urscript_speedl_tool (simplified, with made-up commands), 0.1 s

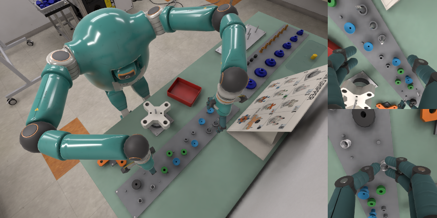R -99 691 138, 1 100 0, -60 0 80, 7, tips 0 -12 145, 12 13 146, -12 12 147. L 174 602 298, 0 100 0, 12 0 -99, 89, tips 0 54 145, 12 -52 147, -12 -53 146. Base. Camera 756, -4 87 50, 100 5 0

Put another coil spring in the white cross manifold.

right: speedl(in_tool([-0.174, 0.124, -0.088, 0.06, 0.03, -0.09]), a=5)
right: rq_move(255)
right: set_thumb([0.000, 0.000, 0.000])
right: set_index([0.000, 0.000, 0.000])
right: set_middle([0.000, 0.000, 0.000])
left: speedl(in_tool([0.000, 0.000, 0.000, 0.00, 0.00, 0.00]), a=5)
left: rq_move(75)
left: set_thumb([0.000, 0.000, 0.000])
left: set_index([0.000, 0.000, 0.000])
left: set_middle([0.000, 0.000, 0.000])
set_base([0.000, 0.000, 0.00])
